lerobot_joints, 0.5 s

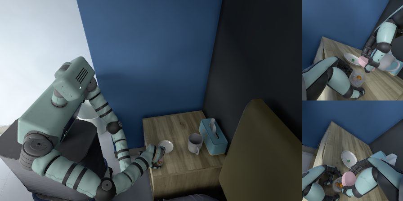R joints 93 34 -75 76 91 -48 3, 626 50 548, 0 0 -100, 34 94 0, 35, tips 12 15 105, 20 62 106, 6 63 105. L joints 65 -1 -60 49 93 132 -34, 622 49 494, 94 16 -29, 16 -99 0, 28, tips 13 -11 104, 12 -66 105, 5 -36 63. Torso joints 25. Base. Camera 719 -598 1546, -15 74 -65, 98 17 -3
{"right_j1.pos": 93.0, "right_j2.pos": 33.6, "right_j3.pos": -74.6, "right_j4.pos": 76.4, "right_j5.pos": 90.5, "right_j6.pos": -48.3, "right_j7.pos": 3.4, "right_grip.pos": 43, "right_thumb_x.pos": 12.4, "right_thumb_y.pos": 15.2, "right_thumb_z.pos": 104.5, "right_index_x.pos": 20.2, "right_index_y.pos": 61.9, "right_index_z.pos": 105.5, "right_middle_x.pos": 5.7, "right_middle_y.pos": 62.9, "right_middle_z.pos": 105.5, "left_j1.pos": 65.3, "left_j2.pos": -1.5, "left_j3.pos": -60.2, "left_j4.pos": 49.0, "left_j5.pos": 93.1, "left_j6.pos": 131.6, "left_j7.pos": -34.1, "left_grip.pos": 35, "left_thumb_x.pos": 12.6, "left_thumb_y.pos": -10.6, "left_thumb_z.pos": 104.3, "left_index_x.pos": 12.4, "left_index_y.pos": -65.6, "left_index_z.pos": 105.0, "left_middle_x.pos": 5.0, "left_middle_y.pos": -36.4, "left_middle_z.pos": 62.6, "t1.pos": 25.0, "forward.pos": 0.0, "left.pos": 0.0, "turn_left.pos": 0.0}

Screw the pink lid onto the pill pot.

{"right_j1.pos": 90.8, "right_j2.pos": 31.4, "right_j3.pos": -73.5, "right_j4.pos": 72.0, "right_j5.pos": 94.6, "right_j6.pos": -48.0, "right_j7.pos": -7.1, "right_grip.pos": 25, "right_thumb_x.pos": 12.9, "right_thumb_y.pos": 27.1, "right_thumb_z.pos": 102.6, "right_index_x.pos": 19.5, "right_index_y.pos": 56.7, "right_index_z.pos": 104.5, "right_middle_x.pos": 5.8, "right_middle_y.pos": 56.8, "right_middle_z.pos": 103.7, "left_j1.pos": 65.3, "left_j2.pos": -1.5, "left_j3.pos": -60.2, "left_j4.pos": 48.8, "left_j5.pos": 93.1, "left_j6.pos": 131.5, "left_j7.pos": -33.8, "left_grip.pos": 21, "left_thumb_x.pos": 12.7, "left_thumb_y.pos": -17.9, "left_thumb_z.pos": 104.3, "left_index_x.pos": 12.5, "left_index_y.pos": -57.8, "left_index_z.pos": 105.0, "left_middle_x.pos": 5.1, "left_middle_y.pos": -36.1, "left_middle_z.pos": 62.4, "t1.pos": 25.0, "forward.pos": 0.2, "left.pos": -0.1, "turn_left.pos": 0.0}
